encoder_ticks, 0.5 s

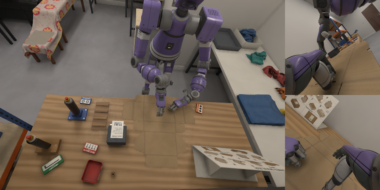R joints 33 9 -35 105 2 -79 26, 467 -21 87, 0 0 -100, 98 21 0, 96, tips 15 -12 123, 21 105 124, 4 106 126, -12 107 122. L joints 17 27 -23 84 108 -36 -93, 428 80 11, 34 -49 -80, -45 66 -60, 0, tips 21 -44 81, 17 -48 125, 6 -43 74, -10 -41 66. Torso joints 497. Base. Camera 922 -210 937, -54 5 -84, -9 99 12
2427,2153,1650,3238,2068,1148,2342,96,15,-12,123,21,105,124,4,106,126,-12,107,122,2242,2356,1790,3006,3281,1634,988,0,21,-44,81,17,-48,125,6,-43,74,-10,-41,66,497,0,0,2048

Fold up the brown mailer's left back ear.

2428,2152,1650,3239,2067,1147,2342,96,15,-12,123,21,105,124,4,106,125,-12,107,122,2232,2363,1797,3010,3284,1630,984,0,21,-44,81,19,-37,120,6,-43,74,-10,-41,66,497,0,0,2048
